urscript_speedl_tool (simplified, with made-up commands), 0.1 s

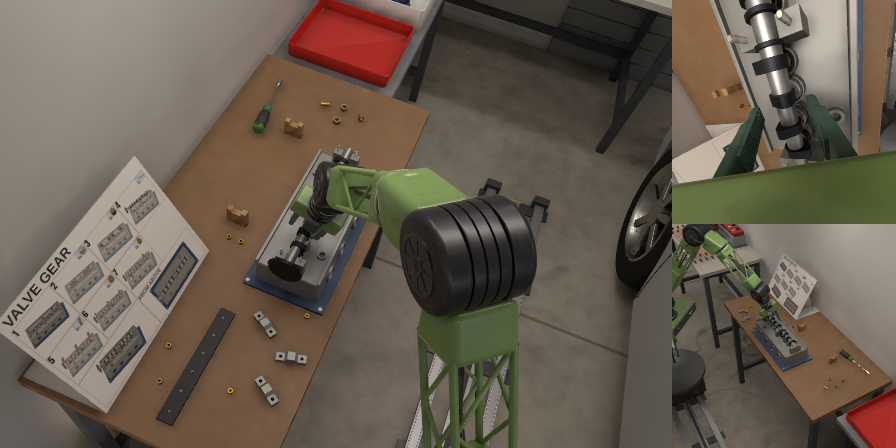R 46 1081 763, -22 94 25, 89 30 -35, 56. Base. Camera 1205, 9 81 58, 99 -11 0

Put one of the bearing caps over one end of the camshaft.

speedl(in_tool([0.017, -0.034, -0.100, 0.00, 0.00, 0.00]), a=5)
rq_move(119)
set_base([0.000, 0.000, 0.00])
